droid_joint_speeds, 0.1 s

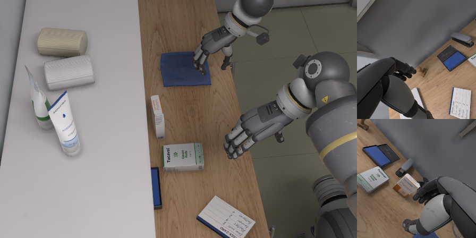R joints -22 118 19 122 63 -38 64, 550 -300 1014, -1 0 -100, 100 7 -1, 40, tips 13 17 104, 18 68 105, 3 71 105, -10 72 102, -23 74 91. L joints 110 31 -80 118 65 -97 83, 545 29 1137, 0 0 -100, -100 0 0, 81, tips 13 10 103, 18 -89 104, 3 -90 105, -11 -90 102, -24 -88 86. Torso joints 234. Camera 762 571 1891, -9 -63 -77, -99 15 -2

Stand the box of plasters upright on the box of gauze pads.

[-0.74, 0.63, 0.31, -0.83, 0.33, 0.53, -0.14, 0.37, 0.000, 0.000, 0.000, 0.000, 0.000, 0.000, 0.000, 0.000, 0.000, 0.000, 0.000, 0.000, 0.000, 0.000, 0.000, 0.00, 0.00, 0.00, 0.00, 0.00, 0.00, 0.00, 0.00, 0.000, 0.000, 0.000, 0.000, 0.000, 0.000, 0.000, 0.000, 0.000, 0.000, 0.000, 0.000, 0.000, 0.000, 0.000, 0.000]
